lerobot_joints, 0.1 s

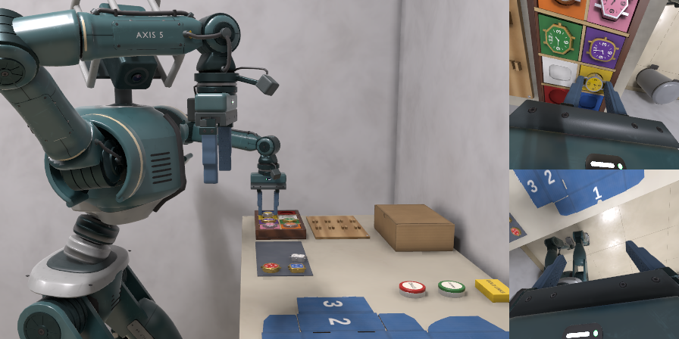R joints 7 127 18 118 134 -92 32, 306 -327 1114, 0 0 -100, 0 -100 0, 110. L joints 91 99 -99 116 87 -83 -65, 309 471 851, -1 0 -100, -99 -14 1, 38. Torso joints 329. Base. Camera 463 -1136 1246, -12 98 -16, 99 12 -1
{"right_j1.pos": 7.0, "right_j2.pos": 126.6, "right_j3.pos": 17.8, "right_j4.pos": 117.7, "right_j5.pos": 133.7, "right_j6.pos": -92.5, "right_j7.pos": 32.3, "right_grip.pos": 100, "left_j1.pos": 90.8, "left_j2.pos": 99.0, "left_j3.pos": -99.4, "left_j4.pos": 115.5, "left_j5.pos": 86.5, "left_j6.pos": -82.7, "left_j7.pos": -65.5, "left_grip.pos": 34, "t1.pos": 329.1, "forward.pos": 0.0, "left.pos": 0.0, "turn_left.pos": 0.0}

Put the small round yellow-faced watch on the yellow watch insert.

{"right_j1.pos": 7.0, "right_j2.pos": 126.6, "right_j3.pos": 17.8, "right_j4.pos": 117.7, "right_j5.pos": 133.7, "right_j6.pos": -92.5, "right_j7.pos": 32.3, "right_grip.pos": 100, "left_j1.pos": 90.1, "left_j2.pos": 98.8, "left_j3.pos": -100.0, "left_j4.pos": 115.3, "left_j5.pos": 86.1, "left_j6.pos": -81.4, "left_j7.pos": -65.5, "left_grip.pos": 29, "t1.pos": 329.1, "forward.pos": 0.0, "left.pos": 0.0, "turn_left.pos": 0.0}
